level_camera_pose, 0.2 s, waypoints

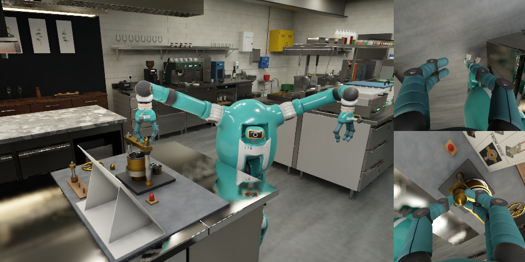R -228 394 1128, 0 100 1, -100 0 -1, 15, tips 0 -17 145, 12 17 146, -12 14 146. L 761 440 1285, 0 100 1, -92 0 -38, 40, tips 0 29 145, 12 -28 146, -12 -28 146. Base. Camera 658, 0 30 95, 100 0 0
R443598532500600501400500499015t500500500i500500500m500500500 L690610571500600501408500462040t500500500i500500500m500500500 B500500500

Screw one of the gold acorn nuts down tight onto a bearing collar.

R442598531500600500410500544000t500526487i500480491m500485493 L690610571501600501407501462040
